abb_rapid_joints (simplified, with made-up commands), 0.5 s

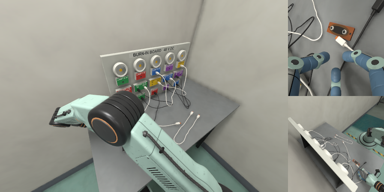R joints -34 36 76 -38 101 -32, 442 136 850, -18 -76 -63, 15 61 -78, 27, tips 0 -21 146, 19 10 147, -19 11 146. Torso joints 87. Base. Head -31 39. Camera 75 165 1344, 66 -41 -63, -52 -85 0
MoveAbsJ [-34.0,35.5,75.9,-38.4,100.6,-32.4], v10, fine, tool0;
g_MoveTo 26.7;
Set_thumb [0.0,-21.0,146.2];
Set_index [19.0,10.2,146.5];
Set_middle [-18.7,10.6,146.3];
Set_torso [86.7];
Set_base [0.0,0.0,0.0];
Set_head [-31.4,38.9];

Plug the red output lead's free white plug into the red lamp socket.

MoveAbsJ [-34.0,36.4,74.8,-38.4,102.2,-32.1], v10, fine, tool0;
g_MoveTo 27.0;
Set_thumb [0.0,-20.5,145.8];
Set_index [19.0,10.1,146.1];
Set_middle [-18.5,10.7,145.6];
Set_base [0.2,0.0,0.0];
